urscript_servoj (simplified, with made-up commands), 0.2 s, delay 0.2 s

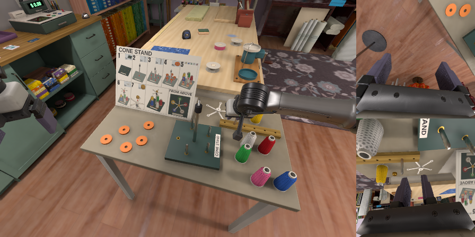R joints 105 62 -110 108 -114 72 75, 568 -383 163, 45 -20 -87, 41 91 0, 25. L joints 118 38 -102 87 112 -97 48, 556 217 335, 0 0 -100, 0 -100 0, 94. Torso joints 577. Base. Head -20 47. Camera 235 -27 606, 64 -23 -73, -34 -94 0
right: servoj([1.8367, 1.0819, -1.9192, 1.8803, -1.9835, 1.2581, 1.3074])
right: rq_move(188)
left: servoj([2.0604, 0.6576, -1.7774, 1.5213, 1.9495, -1.6898, 0.8464])
left: rq_move(0)
set_torso([0.577])
set_base([0.000, 0.000, 0.0000])
set_head([-0.3505, 0.8194])

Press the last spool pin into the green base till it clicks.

right: servoj([1.7690, 1.0631, -1.9645, 1.6753, -2.1177, 1.1603, 1.3917])
left: servoj([2.0654, 0.6549, -1.7753, 1.5151, 1.9532, -1.6967, 0.8440])
set_torso([0.573])
set_base([0.000, 0.000, -0.0002])
set_head([-0.3475, 0.8204])
